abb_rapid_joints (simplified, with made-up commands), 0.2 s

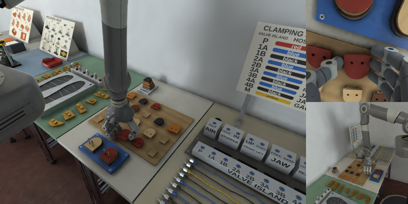R joints 13 64 2 121 14 -6 -117, 424 -72 830, 0 1 -100, -6 100 1, 54, tips 0 -40 176, 30 36 178, 0 37 178, -30 36 178. Torso joints 981. Base. Camera -42 -445 1451, 72 35 -60, 44 -90 1
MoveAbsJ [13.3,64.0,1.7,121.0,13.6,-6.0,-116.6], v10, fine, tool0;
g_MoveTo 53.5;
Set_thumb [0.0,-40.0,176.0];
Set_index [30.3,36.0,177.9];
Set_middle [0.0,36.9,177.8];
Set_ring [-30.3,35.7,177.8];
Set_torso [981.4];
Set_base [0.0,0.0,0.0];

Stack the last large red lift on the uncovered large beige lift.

MoveAbsJ [13.6,64.1,1.9,120.9,13.4,-5.9,-116.8], v10, fine, tool0;
g_MoveTo 46.8;
Set_thumb [0.0,-36.6,175.0];
Set_index [30.3,34.6,177.9];
Set_middle [0.0,35.4,177.8];
Set_ring [-30.3,33.5,177.8];
Set_base [-0.1,0.0,0.0];
